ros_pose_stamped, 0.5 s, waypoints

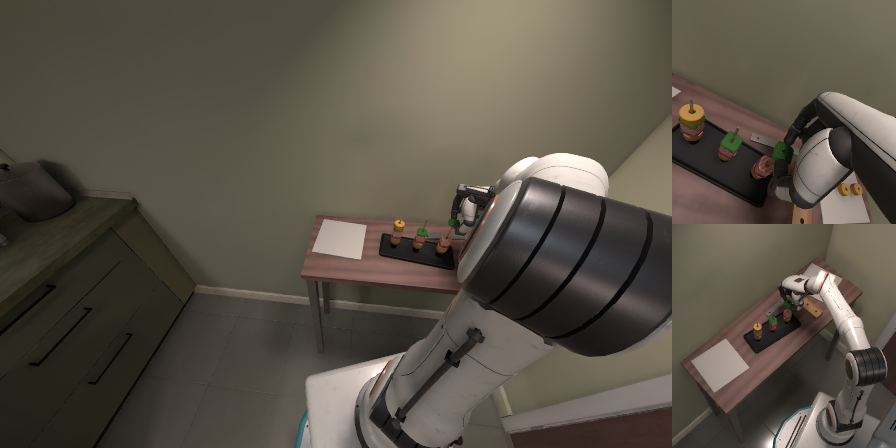R 469 -362 167, 3 9 -100, 90 -43 -1, 14, tips 25 43 154, 24 92 155, 9 64 89, -14 60 80, -31 60 72. Base. Camera 22 138 683, 71 -15 -69, -21 -98 0
pose: {position: {x: 0.4685, y: -0.3621, z: 0.1673}, orientation: {x: -0.844, y: -0.535, z: -0.034, w: 0.029}}
gripper: {position: 0.0141}
thumb: {thumb_x: 0.0246, thumb_y: 0.0425, thumb_z: 0.1543}
index: {index_x: 0.0245, index_y: 0.0920, index_z: 0.1554}
middle: {middle_x: 0.0093, middle_y: 0.0638, middle_z: 0.0891}
ring: {ring_x: -0.0145, ring_y: 0.0599, ring_z: 0.0795}
little: {little_x: -0.0313, little_y: 0.0597, little_z: 0.0721}
base: {forward: 0.0000, left: 0.0000, turn_left: 0.000}

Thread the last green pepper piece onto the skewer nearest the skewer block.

pose: {position: {x: 0.4678, y: -0.3621, z: 0.1240}, orientation: {x: -0.844, y: -0.534, z: -0.038, w: 0.025}}
gripper: {position: 0.0000}
thumb: {thumb_x: 0.0249, thumb_y: 0.0452, thumb_z: 0.1529}
index: {index_x: 0.0247, index_y: 0.0885, index_z: 0.1542}
middle: {middle_x: 0.0093, middle_y: 0.0639, middle_z: 0.0892}
ring: {ring_x: -0.0148, ring_y: 0.0603, ring_z: 0.0791}
little: {little_x: -0.0304, little_y: 0.0589, little_z: 0.0721}
